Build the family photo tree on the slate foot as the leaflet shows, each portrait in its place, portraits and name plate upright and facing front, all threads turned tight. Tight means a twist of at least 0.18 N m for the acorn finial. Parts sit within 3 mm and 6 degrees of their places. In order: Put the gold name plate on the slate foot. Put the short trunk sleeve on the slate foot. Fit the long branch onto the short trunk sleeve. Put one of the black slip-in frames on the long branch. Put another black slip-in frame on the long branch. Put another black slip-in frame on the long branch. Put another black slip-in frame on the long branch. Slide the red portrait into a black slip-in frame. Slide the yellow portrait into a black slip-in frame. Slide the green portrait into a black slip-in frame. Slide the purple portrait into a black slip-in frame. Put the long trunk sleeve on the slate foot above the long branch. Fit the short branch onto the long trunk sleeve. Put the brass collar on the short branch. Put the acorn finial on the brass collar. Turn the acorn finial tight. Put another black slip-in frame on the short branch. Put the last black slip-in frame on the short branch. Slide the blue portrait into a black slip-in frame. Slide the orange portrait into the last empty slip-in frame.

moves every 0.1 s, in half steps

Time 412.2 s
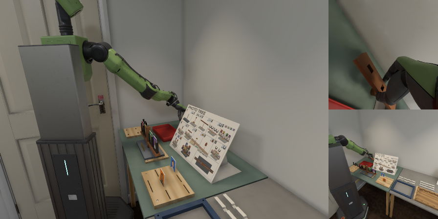C517 R535614560505584446597509522013t515527624i515567626m507545562r490543555e473546520

R500498500
hold
hold
R508476502497498496500
R516450504494494494500
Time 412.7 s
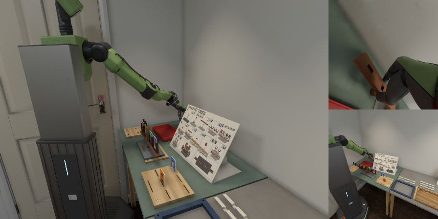C517 R536612560506583445597508522013t515527624i515567626m507545562r490543555e474546519

R522424505491490491500
R525408505488488489500
R523396504487486486500
R516394504487486486500
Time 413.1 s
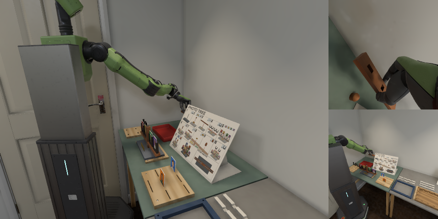C517 R541594561518578440595502531013t515527624i515567626m507545562r490543555e480540516

R507394504484486487500t501517495i503483495
R501392503484486487500t502520494i504480494
R491394500482484488500t502523493i504477492
R477402496478482486500t503526491i504474490
